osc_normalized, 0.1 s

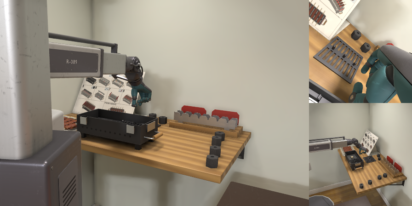R 739 -242 130, -4 2 -100, 92 -39 -4, 7, tips 18 29 104, 18 67 105, 7 36 87, -9 31 79, -18 32 70. Base. Camera -587 -400 427, 98 6 -20, 7 -100 3

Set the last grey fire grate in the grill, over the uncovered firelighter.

[0.145, -0.011, -0.033, -0.009, -0.024, 0.004, 0.84, 0.000, 0.000, 0.000, 0.000, 0.000, 0.000, 0.000, 0.000, 0.000, 0.000, 0.000, 0.000, 0.000, 0.000, 0.000, 0.000, 0.000, 0.000]
